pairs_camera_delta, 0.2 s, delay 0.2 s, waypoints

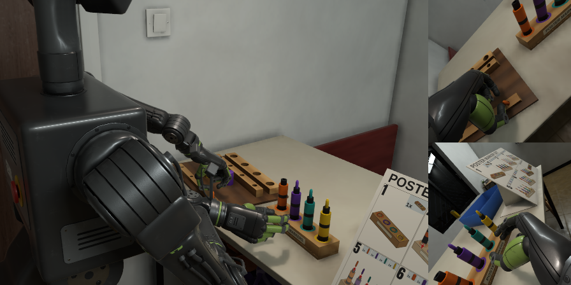R 153 180 1106, 76 6 64, 60 30 -74, 33, tips 15 23 124, 24 70 125, 6 71 125, -10 40 66, -22 39 59. L -3 139 1324, -1 94 35, -93 12 -35, 8, tips 18 -31 106, 18 -63 108, 7 -44 74, -10 -40 66, -21 -39 60. Base. Camera 1405, 2 -93 -36

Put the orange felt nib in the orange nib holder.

R: position x=-1 y=+0 z=+0 grip=-1 thumb thumb_x=+0 thumb_y=-1 thumb_z=+1 index index_x=+0 index_y=+0 index_z=+0 middle middle_x=+0 middle_y=+0 middle_z=+0 ring ring_x=+0 ring_y=+0 ring_z=-1 little little_x=+0 little_y=+0 little_z=+0 | L: position x=-1 y=+15 z=+5 rotation rx=+0.0 ry=-0.1 rz=-0.1 grip=-1 thumb thumb_x=+0 thumb_y=-2 thumb_z=+0 index index_x=+0 index_y=+3 index_z=+0 middle middle_x=+0 middle_y=+0 middle_z=+0 ring ring_x=+0 ring_y=+0 ring_z=+0 little little_x=+0 little_y=+0 little_z=+0 | base forward=+0 left=+0 turn_left=+0.0
